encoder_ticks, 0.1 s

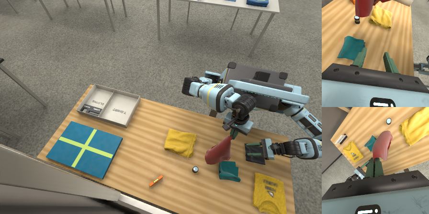R joints 164 23 -89 76 119 -101 83, 514 -94 394, 20 15 -97, -38 -90 -22, 2. L joints 110 56 -68 125 106 -51 -18, 449 80 159, 11 -80 -58, -99 -14 1, 49. Torso joints 312. Base. Camera 908 -321 1136, -51 -19 -84, -32 95 -2
3917,2309,1039,2917,3398,904,2996,2,3300,2686,1279,3472,3250,1467,1845,49,312,0,0,2048

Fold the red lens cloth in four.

3920,2305,1028,2905,3403,908,3092,0,3302,2688,1278,3480,3239,1472,1862,49,312,0,0,2048
